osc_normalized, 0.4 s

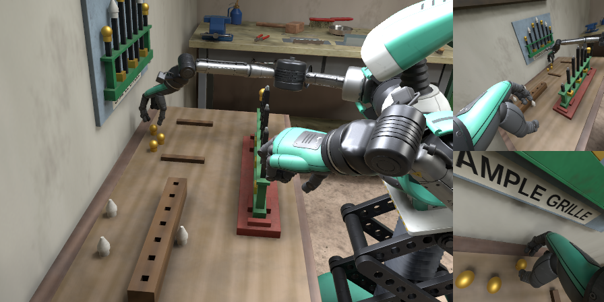R 806 -240 66, 6 12 -99, 91 -41 1, 37, tips 15 21 124, 23 72 125, 6 73 126, -10 40 66, -22 39 59. L 419 388 279, 3 -43 -90, -85 47 -25, 42, tips 15 -18 125, 24 -76 126, 6 -75 125, -10 -40 66, -21 -39 60. Base. Camera 497 935 615, 5 -88 -48, -100 -8 5

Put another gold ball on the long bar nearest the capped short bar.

[-0.003, 0.005, -0.153, -0.001, 0.000, -0.014, 0.37, -0.001, 0.026, 0.000, 0.000, -0.021, 0.000, 0.000, -0.021, 0.000, 0.000, 0.000, 0.000, 0.000, 0.000, 0.000, 0.000, 0.000, 0.000, 0.000, 0.000, 0.000, 0.11, 0.000, 0.000, 0.000, 0.000, 0.000, 0.000, 0.000, 0.000, 0.000, 0.000, 0.000, 0.000, 0.000, 0.000, 0.000, 0.000, 0.000, 0.000]
